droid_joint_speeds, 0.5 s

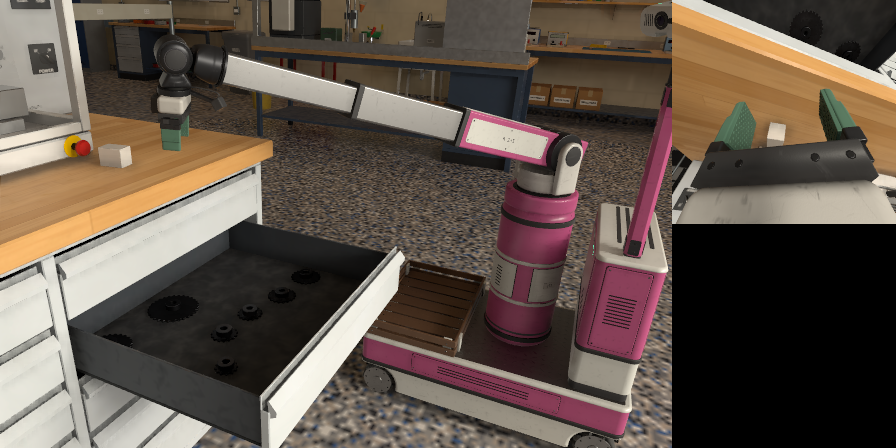R joints -49 105 302 302 -9 -103 19, 684 829 434, 13 -7 -99, -47 87 -13, 80. Camera -146 1750 728, 39 -84 -39, -90 -43 3

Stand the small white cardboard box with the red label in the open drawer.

[0.16, -0.03, 0.091, 0.091, 0.21, -0.01, 0.34, 0.15]
